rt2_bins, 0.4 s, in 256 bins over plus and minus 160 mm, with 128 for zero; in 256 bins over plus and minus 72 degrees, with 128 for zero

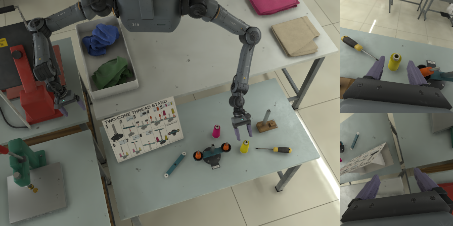R 484 -388 343, 17 28 -94, 27 -94 -23, 94. L 495 534 123, 71 26 -65, 34 -94 0, 62. Base. Camera 1384 242 1899, -50 -7 -86, -6 100 -4

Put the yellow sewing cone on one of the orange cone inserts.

0 128 128 128 128 128 128 0 129 130 125 128 128 128 87 128 128 128
